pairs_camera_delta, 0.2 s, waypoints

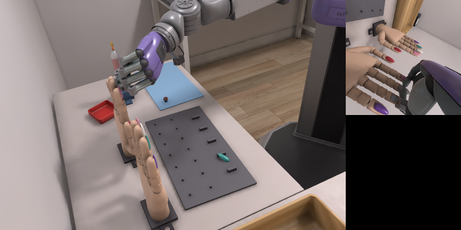R -120 -60 610, -90 43 4, 25 59 -77, 0, tips 18 36 104, 19 58 103, 7 33 77, -9 29 70, -17 31 62. Base. Camera 1312, -11 -78 -61

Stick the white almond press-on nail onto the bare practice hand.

position x=-1 y=+0 z=+0 thumb thumb_x=+0 thumb_y=+1 thumb_z=-1 index index_x=+1 index_y=-3 index_z=-1 middle middle_x=+0 middle_y=+0 middle_z=+0 ring ring_x=+0 ring_y=+0 ring_z=-2 little little_x=+1 little_y=+0 little_z=+1 | base forward=+0 left=+0 turn_left=+0.0
